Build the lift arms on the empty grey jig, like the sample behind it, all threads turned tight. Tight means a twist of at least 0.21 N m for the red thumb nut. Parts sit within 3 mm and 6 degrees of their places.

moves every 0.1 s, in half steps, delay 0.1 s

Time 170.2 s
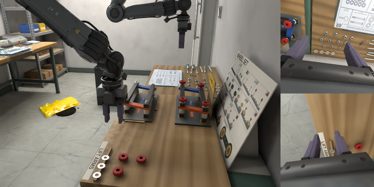C522 R475599419500600500598500483039e414481405 L556558559500600500518500598094e467513571

R484530401e517496473
R485526408e519498475
R487520428
R491514451
R496508477
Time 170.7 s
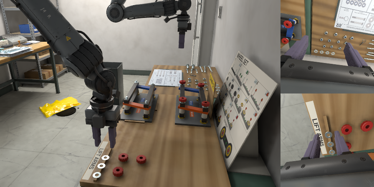C522 R471606395500600500598500483039e419479398 L556558558500600500518500598094e467513571

R499502494
hold
hold
R500522498
R501542496
R500546498
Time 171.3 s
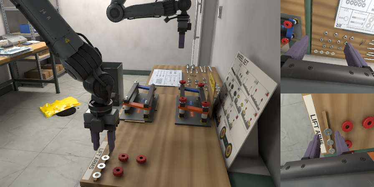C522 R471608393500600500598500483039e420481398 L556558558500600500518500598094e467513571

R500538498
R500522500
hold
hold
R500498500500500500476
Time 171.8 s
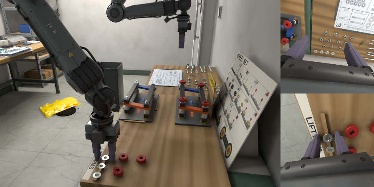C522 R471616393500600500598500483039e424487400 L556558559500600500518500598094e467513571

R500500500
hold
hold
hold
hold
hold
